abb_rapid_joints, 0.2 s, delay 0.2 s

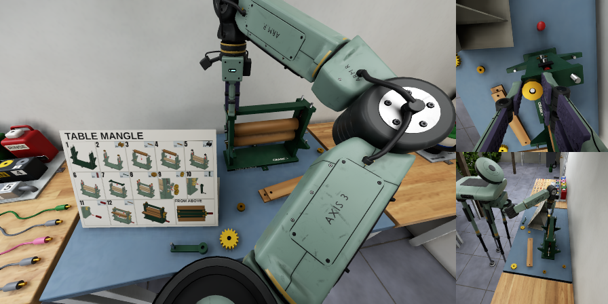R joints 65 120 -71 86 -59 108 -45, 689 -110 274, 0 1 -100, 97 -23 0, 25. Torso joints 599. Base. Camera 237 -15 514, 72 -13 -68, -18 -98 0
MoveAbsJ [64.7,120.3,-71.0,86.0,-59.2,108.1,-45.0], vmax, fine, tool0;
g_MoveTo 24.9;
Set_torso [599.3];
Set_base [0.0,0.0,0.0];

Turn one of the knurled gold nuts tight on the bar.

MoveAbsJ [64.5,121.0,-71.9,85.2,-58.5,108.0,4.5], vmax, fine, tool0;
g_MoveTo 15.5;
